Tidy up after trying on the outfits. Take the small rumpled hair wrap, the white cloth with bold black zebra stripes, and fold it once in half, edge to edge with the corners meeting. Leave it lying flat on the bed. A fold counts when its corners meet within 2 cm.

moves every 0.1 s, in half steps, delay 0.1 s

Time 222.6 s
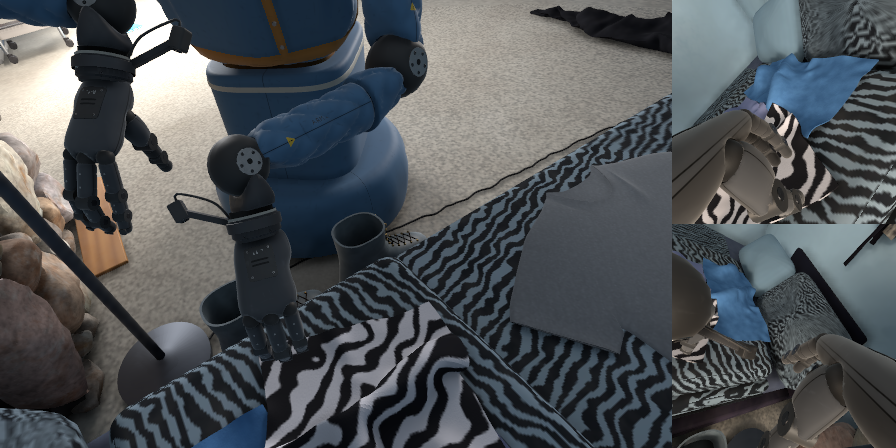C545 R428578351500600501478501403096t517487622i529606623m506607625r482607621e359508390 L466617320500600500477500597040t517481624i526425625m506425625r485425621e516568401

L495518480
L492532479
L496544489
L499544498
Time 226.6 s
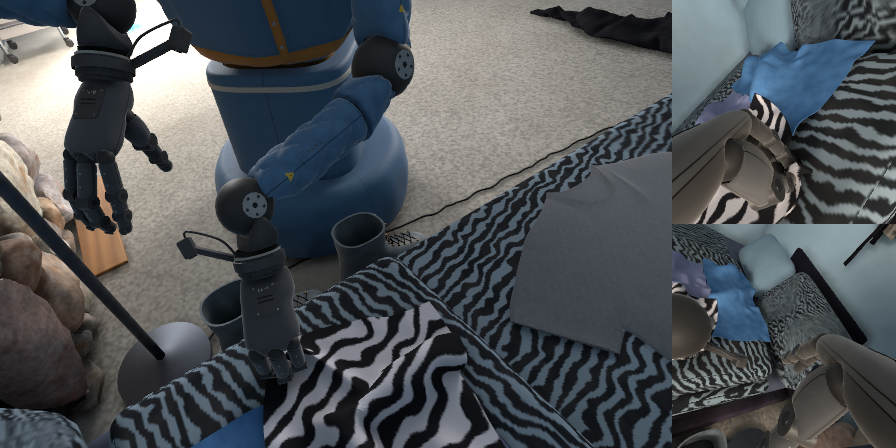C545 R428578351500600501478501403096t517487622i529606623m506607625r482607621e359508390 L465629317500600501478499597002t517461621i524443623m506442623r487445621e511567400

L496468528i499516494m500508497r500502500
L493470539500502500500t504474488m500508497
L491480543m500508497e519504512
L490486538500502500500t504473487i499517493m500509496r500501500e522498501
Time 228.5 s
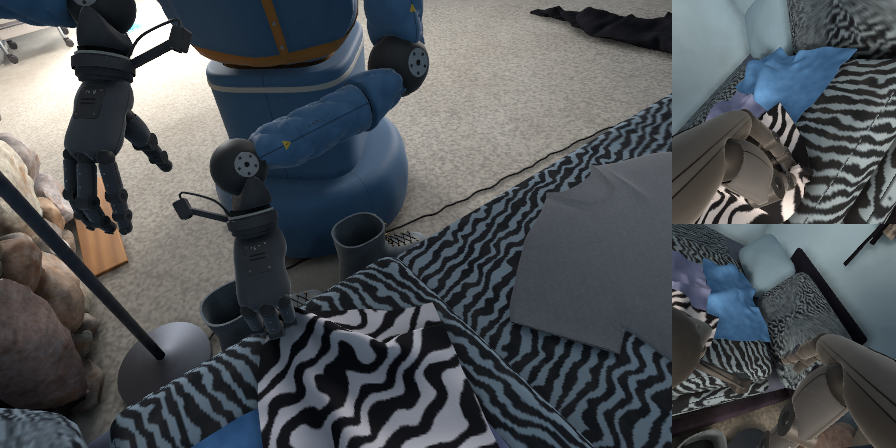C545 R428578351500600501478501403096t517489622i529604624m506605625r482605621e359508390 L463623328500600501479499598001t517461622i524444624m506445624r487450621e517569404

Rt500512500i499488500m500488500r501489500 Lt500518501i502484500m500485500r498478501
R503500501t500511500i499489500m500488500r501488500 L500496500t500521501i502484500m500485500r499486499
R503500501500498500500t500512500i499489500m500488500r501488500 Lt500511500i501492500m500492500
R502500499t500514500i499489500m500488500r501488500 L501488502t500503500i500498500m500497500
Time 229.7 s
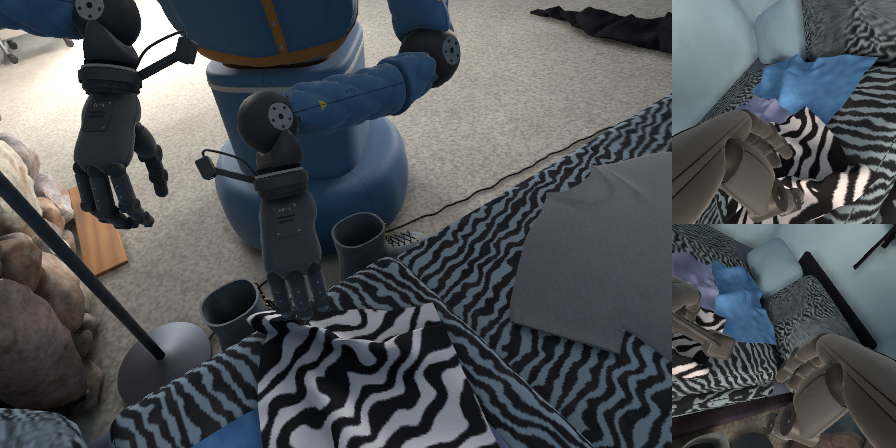C545 R431582348500600501483501401032t517525623i526572624m506576625r485575621e362511390 L480608330500600500484500599037t517480623i526427624m506427624r485427621e538566408

R532542479500482500500t499493501 L599496511500506500500
R540554476499480498500 L598504512500506500500
R546560475499480498500 L595512511500506500500
R548564476500478500500 L589518510500504500500
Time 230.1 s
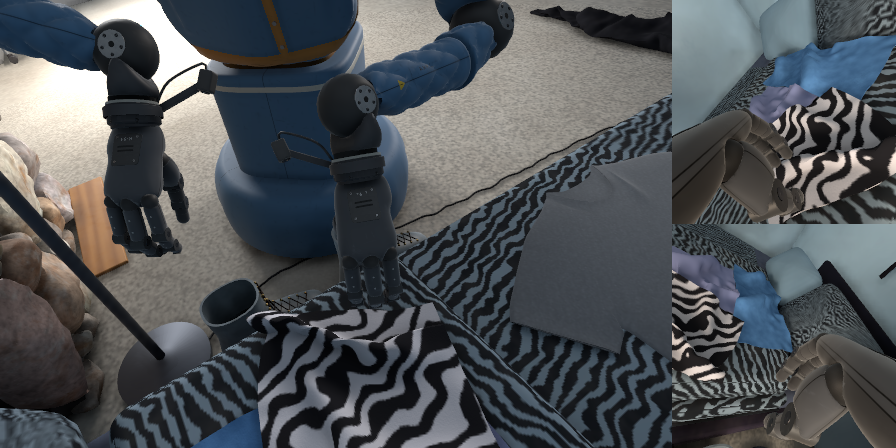C545 R438592344500600500495500400039t517519624i526575624m506575625r485575621e367515389 L499608332500600501488499599037t517480623i526427624m506427624r485427621e552561413

R554566477499478498500 L578520510500504500500
R553566480497480499500 L562520507
R551560484497482499500e557554513 L547516505
R542548489499484498500e545558520 L528510504
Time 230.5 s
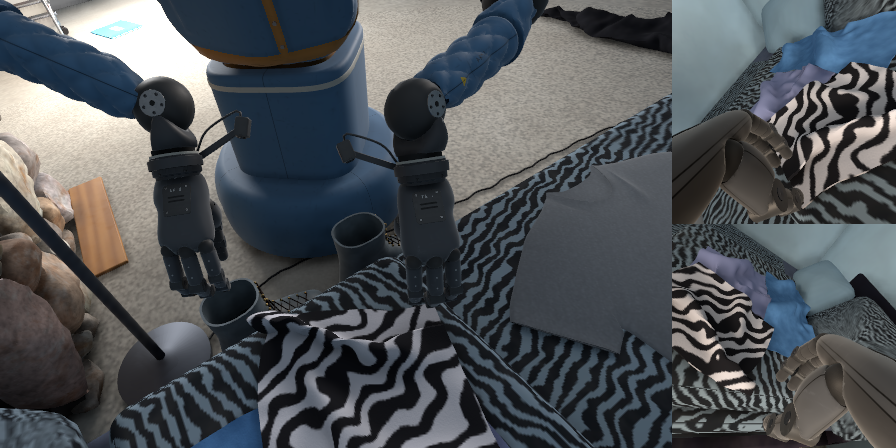C545 R451609338499600500513501401040t517518624i526575624m506575625r485575621e383527390 L518614333499600501491499600037t517480623i526427624m506427624r485427621e565554420

R531536493499488498500e535552523 L511502503499502498500
R520522498497492499500e525534518
R507508500e512518509 L499496503500500500500
hold
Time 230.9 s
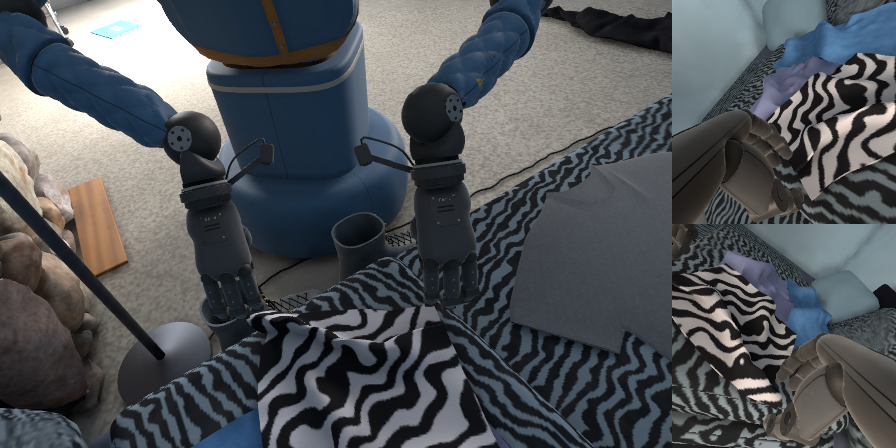C545 R457616336500600500521500402040t517518624i526575624m506575625r485575621e388533393 L521615334500600500492500600037t517480623i526427624m506427624r485427621e566553421

R498496501
hold
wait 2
R499494503
hold
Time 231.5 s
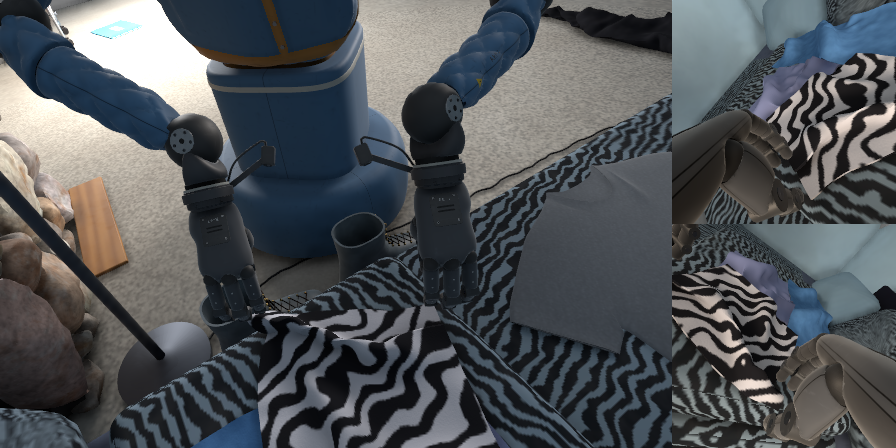C545 R457616336500600500521500402040t517518624i526575624m506575625r485575621e388534393 L520615334500600501492499600037t517480623i526427624m506427624r485427621e566553421

hold
hold
R506498490500504500500e517512506 L489512502497496499500
R512502477500508500500e535522512 L478528502492490498500
R513512476e543528518 L476540503490490499500
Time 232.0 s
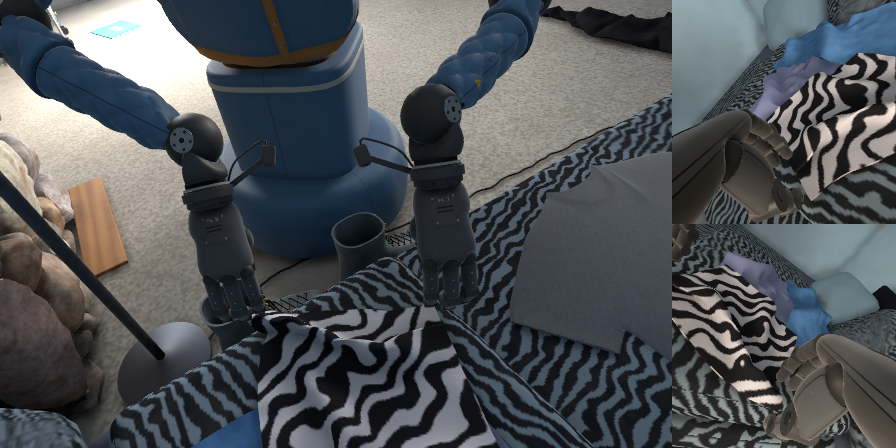C545 R458616334500600500519500402040t517518624i526575624m506575625r485575621e391536394 L519617334500600499489501599037t517480623i526427624m506427624r485427621e562557422

R509522480500506500500e545528520 L483544503493492500500
R505534492e543524521 L489544502
R503542501 L496538500
R499534503 L500524500
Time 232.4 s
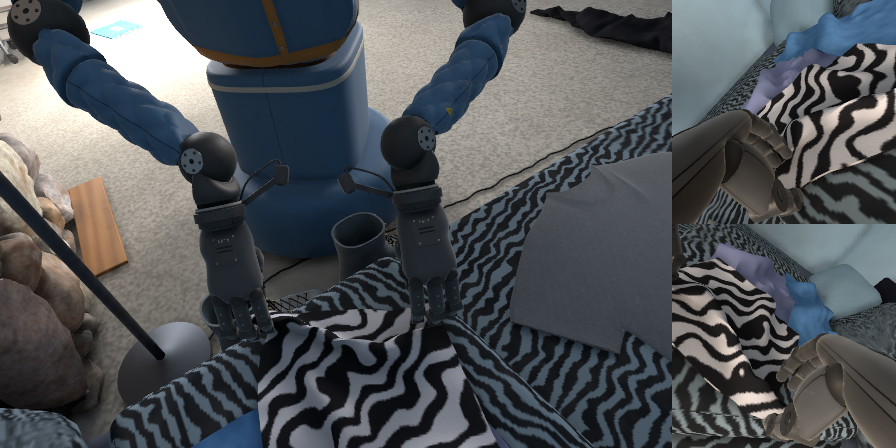C545 R460622331500600501516501401040t517518624i526575624m506575625r485575621e398540397 L516626334500600495485505599037t517480623i526427624m506427624r485427621e557561424

R498524504 L501514502
R498510504 L498504501
hold
Li500499501m500500501
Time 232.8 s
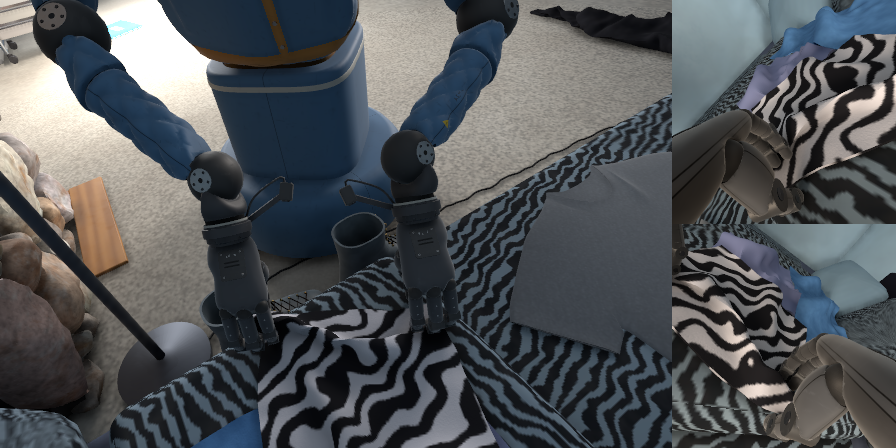C545 R460628331500600500516500401040t517518624i526575624m506575625r485575621e402543400 L516630334501600495485505599036t517480623i526428624m506427624r485427621e555562424

hold
hold
R498496501 L501500502507500500500e503496482
L500500500513500502500e505492474
L499500503510500501500i500498500
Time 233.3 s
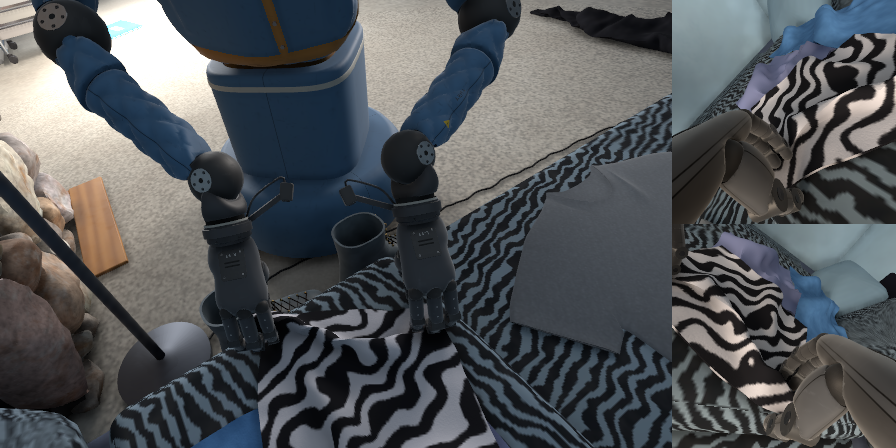C545 R460628331500600500516500401040t517518624i526575624m506575625r485575621e402543400 L516630333500600497485503599036t517480623i526428625m506428625r485427621e555562423

hold
L499502503m500499500
Li500498500
Rt500504500i500498500m500497500r500497500 Lt500498500i500502500m500502500r500502500
Rt500506500i500496500m500495500r500495500 L500502504497500499500t500496500i500504500m500504500r500505500
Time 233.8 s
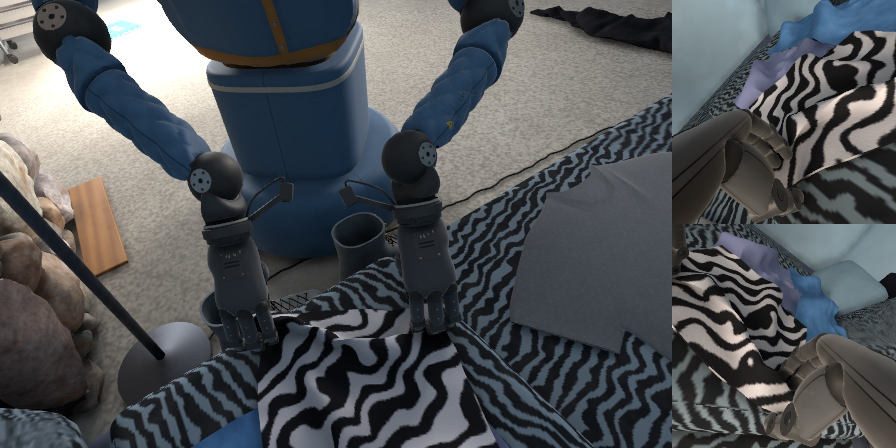C545 R460628331500600500516500401039t517519624i526575624m506574625r485575621e402543400 L516630333500600500484500599035t517479623i526428624m506428624r485427621e556561421

Rt500506500i500496500m500495500r500495500 L499502505492500498500t500496500
Rt500505500i500496500m500495500r500495500 L500502507493500500500t500496500i500505500m500504500r500505500
Rt500505500i500496500m500495500r500495500 Lt500497500i500505500m500504500r500504500
Rt500504500i500496500m500495500r500494500 Lt500497500i499505500m500505500r500504500
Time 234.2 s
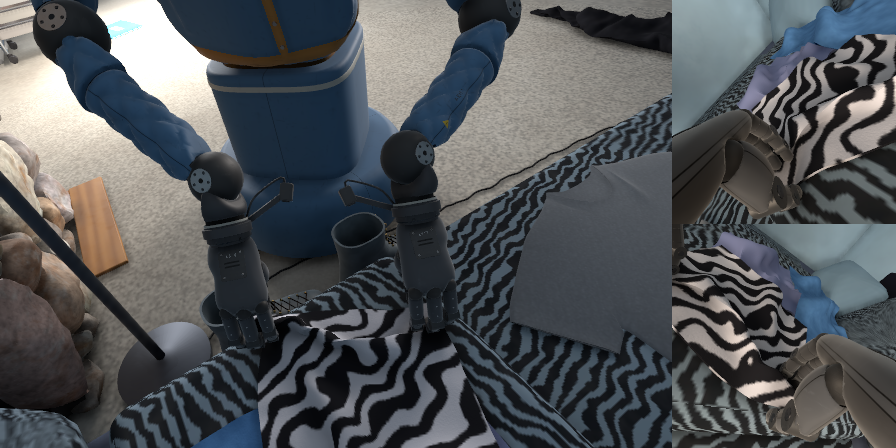C545 R460628331500600500516500401025t517526624i526569624m506567625r486568621e402543400 L516630333500600494484506599027t517475623i525432625m506431624r486433621e555562423

Rt500504500i500496500m500495500r500494500 Lt500497500i499506500m500505500r500504500
Rt500505500i500496500m500495500r501494500 Lt500497500i499507499m500505500r500504500
Rt500505500i500496500m500495500r501494500 Lt500496500i499507499m500505500r500504500
Rt500505500i500496500m500495500r501494500 Lt500496500i499507499m500505500r500505500
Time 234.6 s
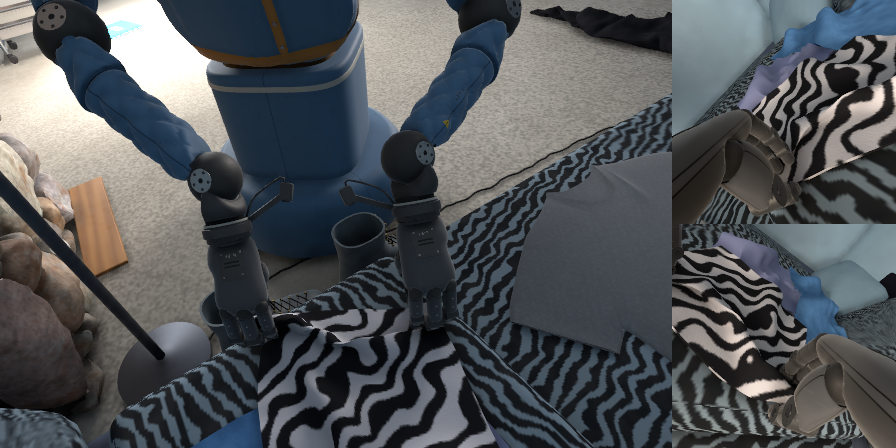C545 R460628331500600500516500401016t517531624i525565624m506562625r486561621e402543400 L516630333500600494484506599020t517472623i525436625m506436625r486438621e555562423

Rt500505500i500496500m500495500r501494500 Lt500496500i499506500m500506500r500505500
Rt500505500i500496500m500494500r501494500 Lt500495500i499506500m500506500r500505500
Rt500505500i500496500m500494500r501494500 Lt500494500i499507500m500504499r500505500
Rt500506500i500495500m500494500r501494499 Lt500493500i499508499m500501499r500505500
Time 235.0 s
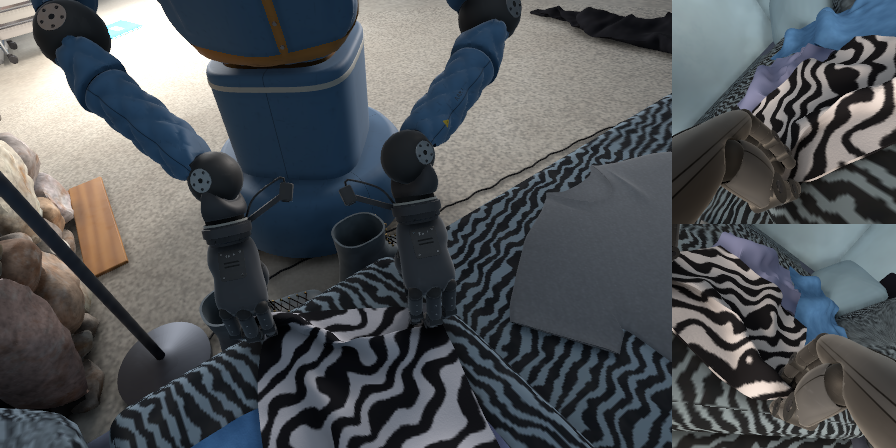C545 R460628331500600500516500401005t516536624i525560625m506555625r487553622e402543400 L516630333500600494484506599014t517470624i524442626m506439626r487445621e555562423

Rt500507499i499494500m500493499r500495499 Lt500497499i499509499r500505500
Rt501504499i499493500m500493499 Lt500491498i499508498m500504499r500504500
Ri499492499m500496498 L500502504t502479492i499514494m500508497r500503500
R499488503i499490498 L499492505504500500500t503469487i498519491m500511496
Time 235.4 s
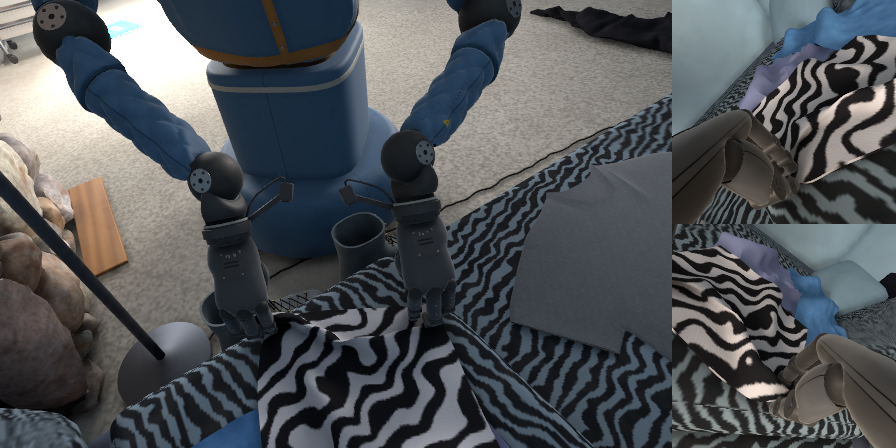C545 R460628331500600500516500401004t516534625i524557626m506552627r487548621e402543400 L516630333500600495484505599004t517464623i524447625m506441625r487449621e555562423

R499480503t501509498i499493498m500496498 L499480505t504471486i499518491m500510496
R497472502t502521494i499489496m500492497 L499466505504500500500r500501500
R497466502t504533487i499483492m500488494 L499458510504500500500r500502500
R495468503t506540480i498478489m500485492 L497458514505500501500t506477488i498519491m500506497
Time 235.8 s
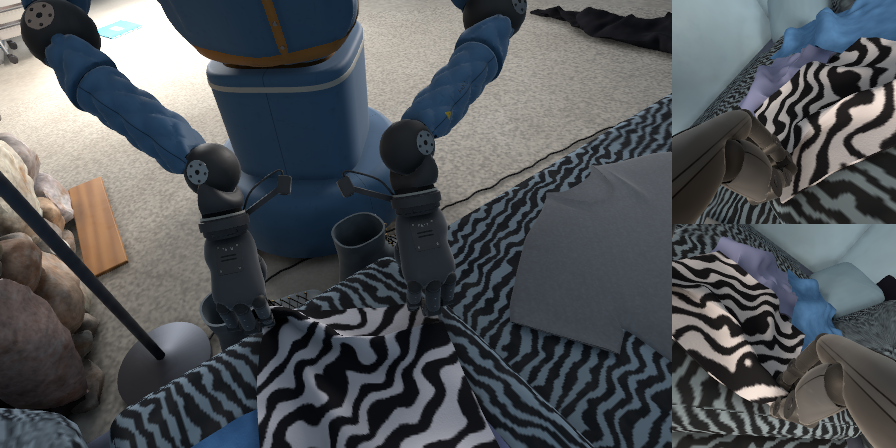C545 R459624331500600500516500401002t516535625i524554626m506553627r487548621e399542399 L516625334500600498484502599000t515454620i524450624m506447623r487451621e557561422

R495480503t506540481 L497476511
Rt506539481 Li499518491m500507497r500496500
L498496501
Li499517491r500497500
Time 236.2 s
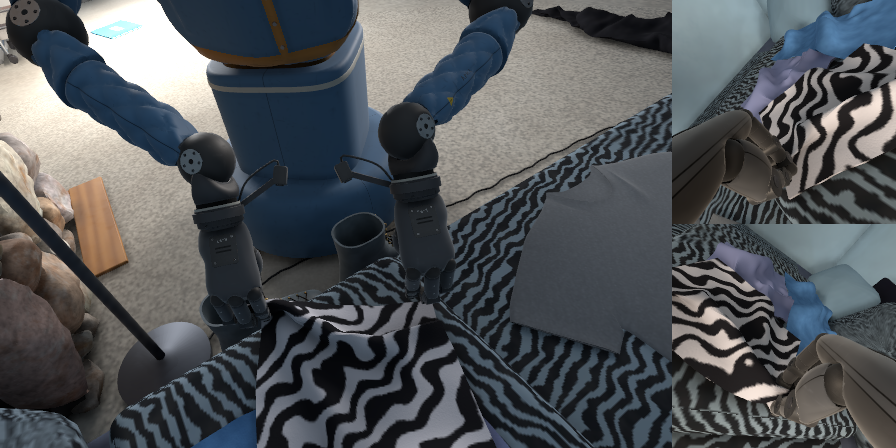C545 R459621331500600500516500401001t516536625i524554625m506553627r487548621e396540397 L515621336500600500484500599000t515454620i524450624m506447623r487449621e559559422

Lt504485492i499512494m500504498
Lt503492497i499507497m500501500
L502498496t502496497i500505498m500499500r500499500
L508498479t501505500i500496500m500493501r499493501
L512498465500502500500t501518502i501484502m500484502r499483501
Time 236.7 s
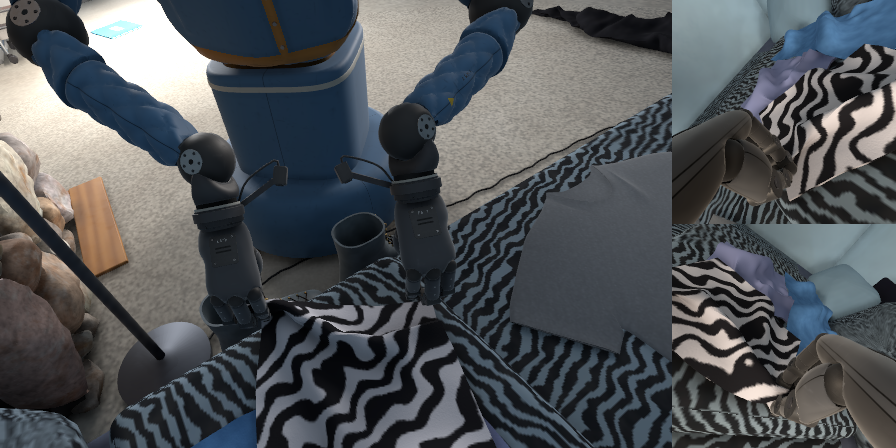C545 R459621331500600500516500401001t516536625i524554625m506553627r487548621e396540397 L516621335500600500484500599000t515456620i524449624m506446623r487448621e559559422

L514500464t500525502i502480502m500482502r498480500
L511504472499502498500t500520502i502481501m500487501r499487499
L508506482t500510501m500494500r499494499
L503508489i500496499r500498500
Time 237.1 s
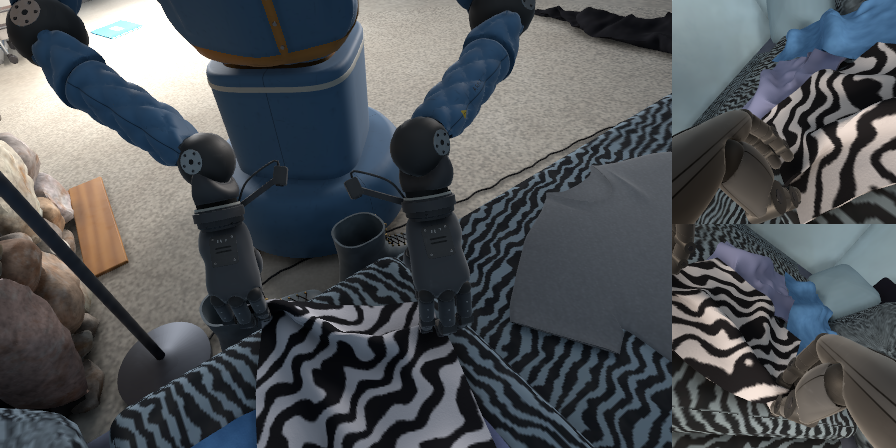C545 R459621331500600500516500401001t516536625i524554625m506553627r487548621e396540397 L518623328500600500486500599036t515479623i526428626m506427625r485428621e558559417

L500512493t501500500m500500499
L500518496
L501518497
L500516500t501499501i500501500
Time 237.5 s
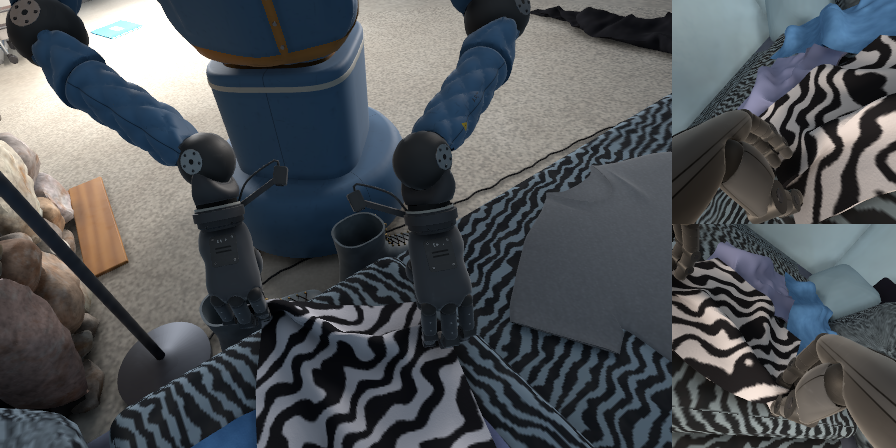C545 R459621331500600500516500401001t516536625i524554625m506553627r487548621e396540397 L519627326500600500486500599038t516480623i526426625m506427625r485427621e555560416

L499512503i500501499
L498510501
L500508500
L501504502
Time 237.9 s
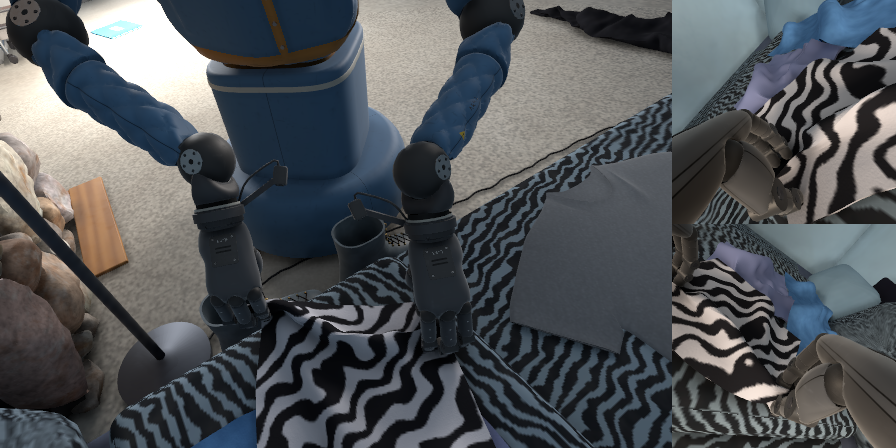C545 R459621331500600500516500401001t516536625i524554625m506553627r487548621e396540397 L519630326500600500486500599037t516481624i526427624m506427624r485427621e554561416

hold
hold
L500496500t501498500i500499501
hold
hold
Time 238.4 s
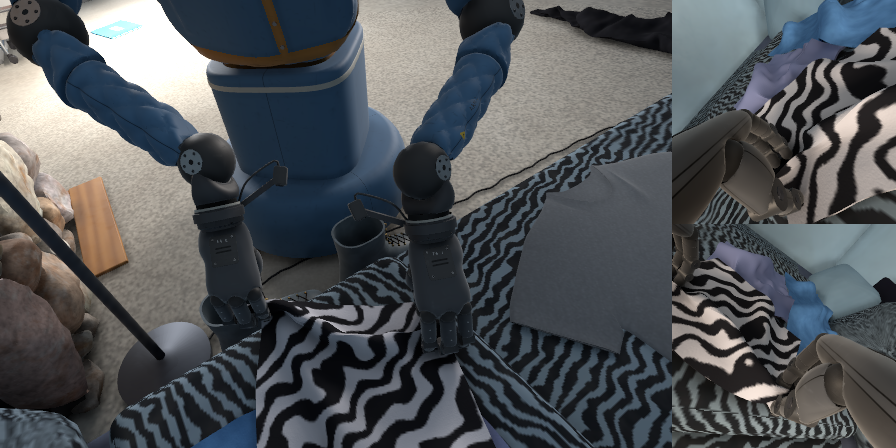C545 R459621331500600500516500401001t516536625i524554625m506553627r487548621e396540397 L519630325500600500486500599037t517480624i526427625m506427624r485427621e554561416

R498494501 L499498503t501498499
L498496501m500499501
L500496500
Lt500498500
Lt500499500
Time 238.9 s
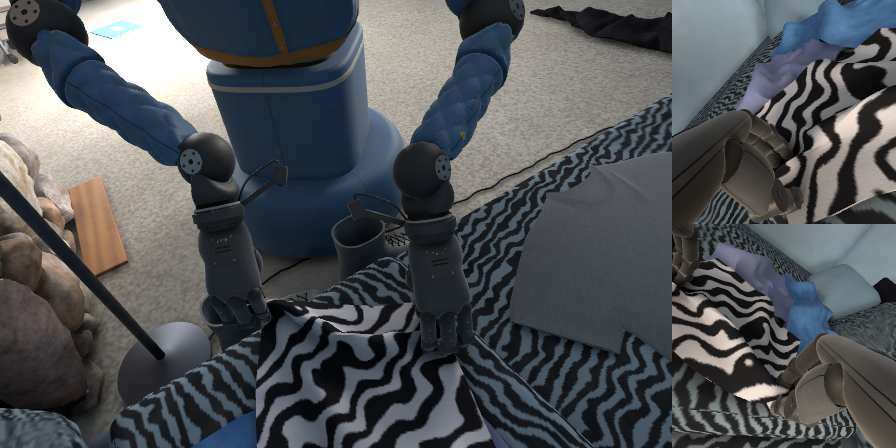C545 R459621331500600500516500401001t516536625i524554625m506553627r487548621e396540397 L519629325500600500486500599035t517478623i526427625m506427625r485427621e554561416

Lt500501500i500498499m500498500r500498500
Lt500508500i501492499m500491500r499493500
Lt500516500i502484499m500484499r499488500
Lt500521500i501485500m500479499r499486500
Lt500519499m500483498
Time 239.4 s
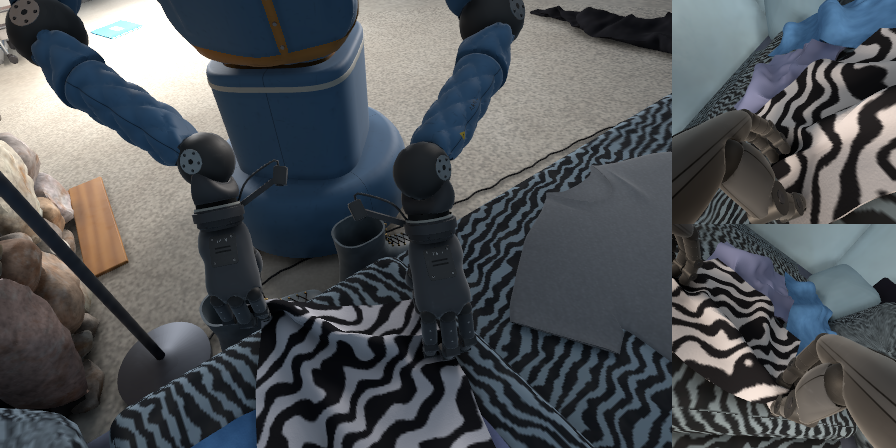C545 R459621331500600500516500401001t516536625i524554625m506553627r487548621e396540397 L519629325500600500486500599064t517493623i527413624m506412624r484415621e554561416

Lt500513499i500497501m500489499
Lt500502500m500499501
L499490505t500492501i500504500m500503501r500502500
L499484510t500479501i499510500m500507501r500503500
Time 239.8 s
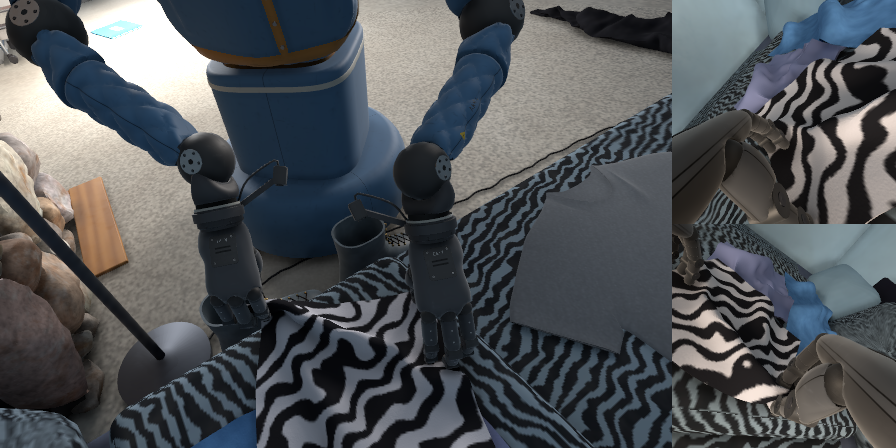C545 R459621331500600500516500401001t516536625i524554625m506553627r487548621e396540397 L518629326500600500486500599077t517501623i527411625m506404624r484411621e554561416

L499476514t501469499i499516499m500510500r500503500
L498472520t500502500i500496500m500504500r500498500
L498480515i501490500
hold
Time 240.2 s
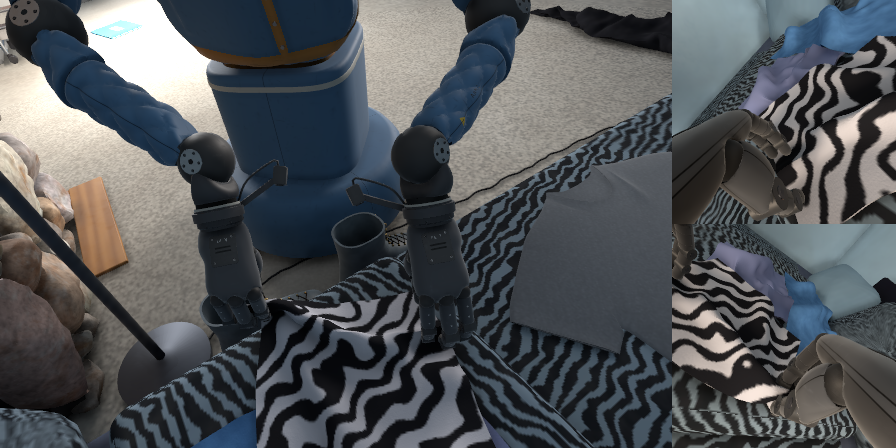C545 R459621331500600500516500401001t516536625i524554625m506553627r487548621e396540397 L518625329500600500486500599056t517486624i527417625m506411624r484412621e557560418

L499496503
Lr500499500
Lt500499500i500501500m500502500r500501500
L499490505t500493500i499507500m500507500r501507500
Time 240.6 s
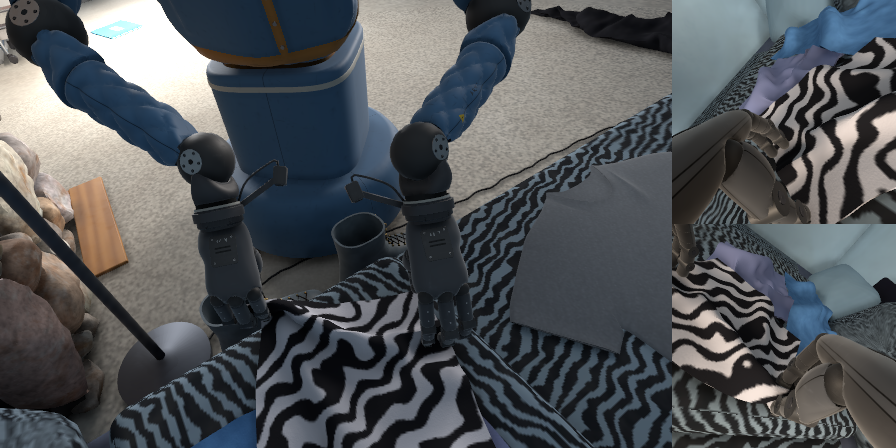C545 R459621331500600500516500401001t516536625i524554625m506553627r487548621e396540397 L518625329500600500486500599069t517496624i527410625m506410624r484410621e557559418

L495484512500498500500t500489500i499512500m500512500r501511500
L492484518t500489500i499511500m500512500r501511500
L491488524500496500500t500492500i500505500m500505500r500505500
L493494523500496500500t500498500i500504500m500503500r500504500
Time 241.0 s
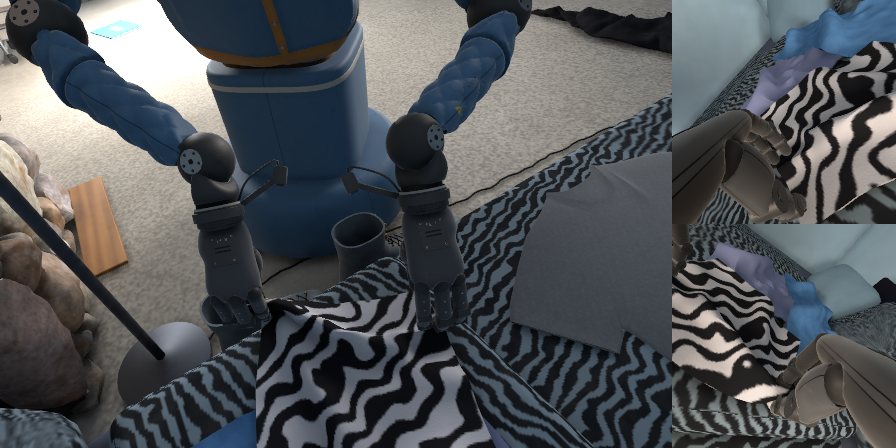C545 R459621331500600500516500401001t516536625i524554625m506553627r487548621e396540397 L517622332500600500484500599046t517485624i526422625m506423624r485422621e558559420

L493500520500498500500t500498500m500502500
L494506513500498500500t500496499i500504499
L495512508t499500500i500501500
L498518504t499500500
